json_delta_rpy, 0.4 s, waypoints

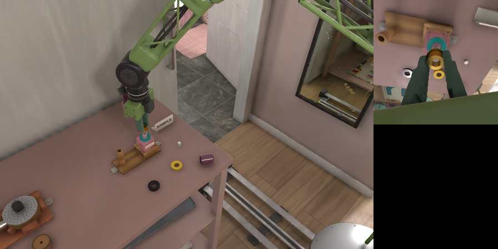R 982 -35 967, 0 0 -100, -22 -98 0, 24. Base. Camera 693 659 1689, 14 -71 -69, -98 -19 0

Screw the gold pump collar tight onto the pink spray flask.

{"arm": {"position": {"x": 0.0, "y": 0.0, "z": -16.0}, "rotation": {"roll": 0.0, "pitch": 0.2, "yaw": -0.3}, "grip": 0.00}, "base": {"forward": 0.2, "left": -0.1, "turn_left": 0.0}}
